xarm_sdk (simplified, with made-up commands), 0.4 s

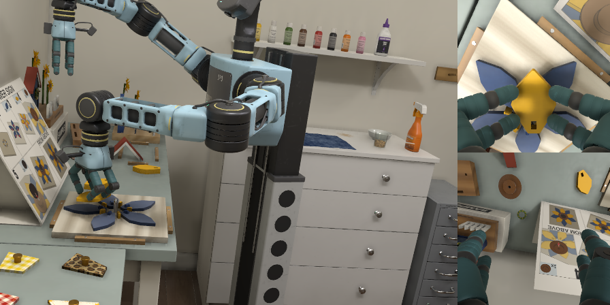R 545 -162 1153, 0 0 -100, 0 100 0, 112, tips 19 -66 131, 19 66 131, -19 66 131, -19 -66 131. L 493 259 908, 0 -1 -100, 41 -91 0, 29, tips 19 22 109, 19 -23 110, -19 -23 110, -19 23 110. Base. Camera 632 1396 1355, -37 -89 -26, -93 35 12
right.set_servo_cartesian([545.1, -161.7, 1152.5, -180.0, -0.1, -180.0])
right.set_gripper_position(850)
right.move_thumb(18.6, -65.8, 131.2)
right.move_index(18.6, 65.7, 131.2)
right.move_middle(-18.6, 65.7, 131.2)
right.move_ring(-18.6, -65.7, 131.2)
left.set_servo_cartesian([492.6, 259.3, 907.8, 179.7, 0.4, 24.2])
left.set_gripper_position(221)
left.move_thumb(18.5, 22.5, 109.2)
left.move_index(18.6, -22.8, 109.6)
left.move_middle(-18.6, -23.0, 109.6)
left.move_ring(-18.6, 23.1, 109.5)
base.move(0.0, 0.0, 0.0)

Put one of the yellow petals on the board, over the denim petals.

right.set_servo_cartesian([545.4, -161.7, 1152.3, -180.0, -0.1, -180.0])
left.set_servo_cartesian([495.5, 273.0, 883.0, 180.1, 0.1, 24.1])
left.set_gripper_position(109)
left.move_thumb(18.5, 16.8, 106.7)
left.move_index(18.6, -14.9, 105.9)
left.move_middle(-18.6, -15.0, 104.6)
left.move_ring(-18.6, 15.2, 105.9)
